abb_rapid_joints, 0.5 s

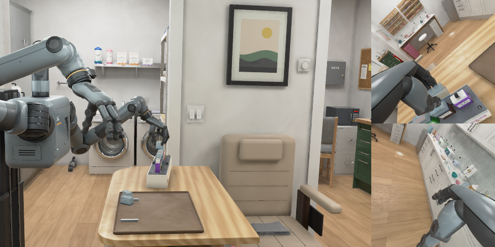R joints 94 145 -69 121 -81 81 -147, 349 -455 1260, 0 1 -100, 83 -56 0, 96, tips 17 -13 122, 29 106 123, 6 107 125, -18 107 121. L joints -1 49 22 126 53 -90 12, 490 426 1074, 4 0 -100, -100 4 -4, 17, tips 16 -29 123, 25 -63 125, 6 -63 124, -14 -43 56. Torso joints 696. Base. Camera 521 -1506 1424, 5 99 -13, 100 -5 3
T_ROB_R: MoveAbsJ [93.5,145.0,-69.0,120.8,-80.9,81.0,-147.0], vmax, fine, tool0;
T_ROB_R: g_MoveTo 96.0;
T_ROB_R: Set_thumb [16.9,-12.7,121.9];
T_ROB_R: Set_index [29.1,106.0,123.5];
T_ROB_R: Set_middle [5.6,107.0,124.6];
T_ROB_R: Set_ring [-18.0,106.8,121.1];
T_ROB_L: MoveAbsJ [-0.7,49.2,22.4,126.3,52.9,-89.6,12.1], vmax, fine, tool0;
T_ROB_L: g_MoveTo 17.3;
T_ROB_L: Set_thumb [16.2,-29.2,122.9];
T_ROB_L: Set_index [24.9,-62.7,125.0];
T_ROB_L: Set_middle [5.6,-63.4,124.2];
T_ROB_L: Set_ring [-13.6,-43.1,56.3];
Set_torso [695.8];
Set_base [0.0,0.0,0.0];

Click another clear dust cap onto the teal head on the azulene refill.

T_ROB_R: Set_thumb [16.8,-12.7,121.9];
T_ROB_L: MoveAbsJ [1.6,53.3,30.3,104.6,60.6,-85.3,-6.8], vmax, fine, tool0;
T_ROB_L: g_MoveTo 2.6;
T_ROB_L: Set_thumb [22.6,-65.9,106.0];
T_ROB_L: Set_index [22.9,-40.5,116.0];
T_ROB_L: Set_middle [5.6,-45.9,116.0];
T_ROB_L: Set_ring [-13.5,-43.2,56.4];
